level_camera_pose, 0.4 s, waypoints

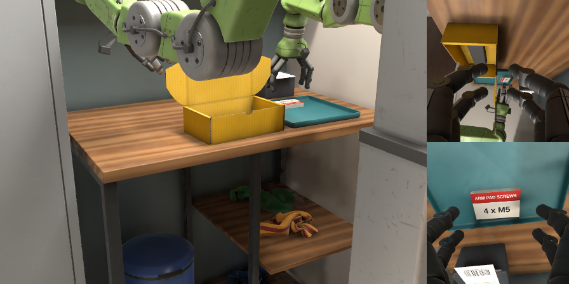R 226 308 1481, -5 99 15, -94 0 -35, 99, tips 19 -57 146, 18 57 146, -18 57 146, -18 -57 147. L -136 193 1207, 55 76 33, -52 1 86, 26, tips 19 21 146, 18 -21 146, -18 -21 146, -18 21 146. Base. Camera 1183, 0 32 95, 100 1 0
R557577620495599515406500465099t500500500i500500500m500500500r500500500 L466548552555576533448501586026t500500500i500500500m500500500r500500500 B500500500

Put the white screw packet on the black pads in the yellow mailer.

R557591620493599514409500459099 L466548552556576533448501586027t500499500
